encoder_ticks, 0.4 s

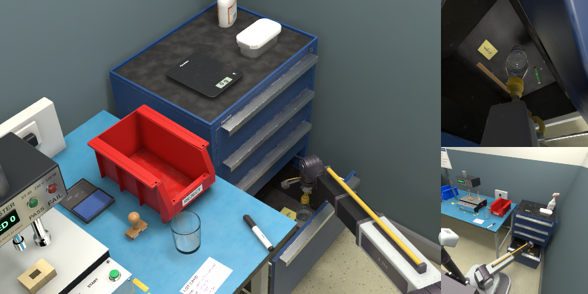R joints 29 79 125 125 0 -76 85, 689 -350 333, 5 -3 -100, -91 40 -6, 0. Torso joints 163. Camera -80 1001 2086, 48 -54 -69, -77 -64 -4
2374,2949,125,125,2047,1186,3017,0,163

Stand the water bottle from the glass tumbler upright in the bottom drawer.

2374,2954,124,124,2047,1182,3017,0,120
